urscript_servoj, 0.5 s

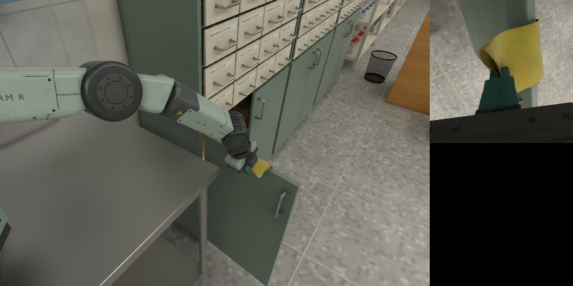R joints 61 96 -19 35 43 30 51, 311 -679 784, 26 -32 -91, 59 -70 41, 3. Camera -292 -459 1407, 76 -14 -63, -17 -99 2
servoj([1.0575, 1.6764, -0.3243, 0.6189, 0.7518, 0.5176, 0.8854])
rq_move(246)

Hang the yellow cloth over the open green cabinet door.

servoj([1.0677, 1.6877, -0.3202, 0.5914, 0.7503, 0.5403, 0.8808])
rq_move(138)
